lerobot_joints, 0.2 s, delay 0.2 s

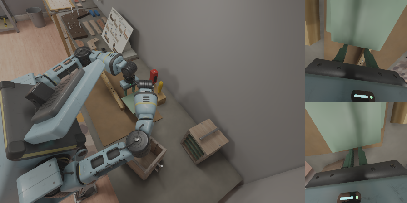R joints 136 12 -92 72 100 -95 -34, 587 -45 126, 1 -3 -100, 100 8 0, 14. L joints 134 25 -89 85 98 -97 -24, 570 117 126, 0 2 -100, -100 -10 -1, 50. Torso joints 290. Base. Camera 265 -500 944, 39 47 -79, 84 -53 11
{"right_j1.pos": 135.9, "right_j2.pos": 11.9, "right_j3.pos": -92.3, "right_j4.pos": 72.2, "right_j5.pos": 99.6, "right_j6.pos": -94.8, "right_j7.pos": -34.4, "right_grip.pos": 13, "left_j1.pos": 134.2, "left_j2.pos": 24.6, "left_j3.pos": -89.0, "left_j4.pos": 84.7, "left_j5.pos": 97.7, "left_j6.pos": -96.8, "left_j7.pos": -23.9, "left_grip.pos": 45, "t1.pos": 289.7, "forward.pos": 0.0, "left.pos": 0.0, "turn_left.pos": 0.0}

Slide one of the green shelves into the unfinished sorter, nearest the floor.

{"right_j1.pos": 141.0, "right_j2.pos": 17.3, "right_j3.pos": -88.5, "right_j4.pos": 83.6, "right_j5.pos": 105.3, "right_j6.pos": -98.6, "right_j7.pos": -31.0, "right_grip.pos": 13, "left_j1.pos": 140.1, "left_j2.pos": 25.6, "left_j3.pos": -85.9, "left_j4.pos": 94.1, "left_j5.pos": 105.0, "left_j6.pos": -99.6, "left_j7.pos": -10.8, "left_grip.pos": 45, "t1.pos": 288.4, "forward.pos": -0.1, "left.pos": -0.2, "turn_left.pos": 0.0}
